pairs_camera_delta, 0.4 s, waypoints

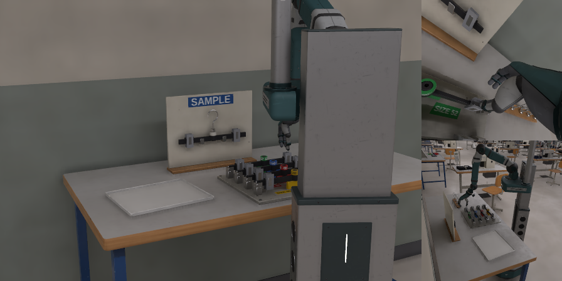R 295 19 2038, 5 98 20, -16 -19 97, 43, tips 15 18 124, 21 76 125, 4 76 125. Base. Camera 593, -1 -97 -23

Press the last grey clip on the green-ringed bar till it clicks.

position x=+1 y=+13 z=+7 rotation rx=+1.5 ry=+2.2 rz=+2.5 grip=+1 thumb thumb_x=+0 thumb_y=+0 thumb_z=+0 index index_x=+0 index_y=+0 index_z=+0 middle middle_x=+0 middle_y=+0 middle_z=+0 | base forward=+0 left=+0 turn_left=+0.0
